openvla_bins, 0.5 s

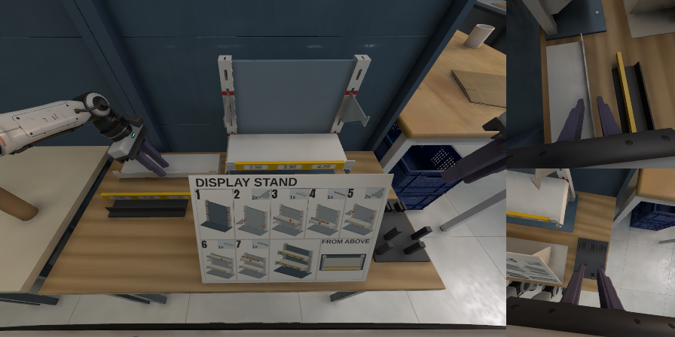R 403 14 391, 0 48 88, 100 -1 1, 28. L -306 1 679, 34 58 74, 2 78 -63, 28. Base. Head 0 51. Camera 592, 0 -63 -78

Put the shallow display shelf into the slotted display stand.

128 128 128 128 128 128 55 128 140 143 128 128 128 55 128 128 128 128 128
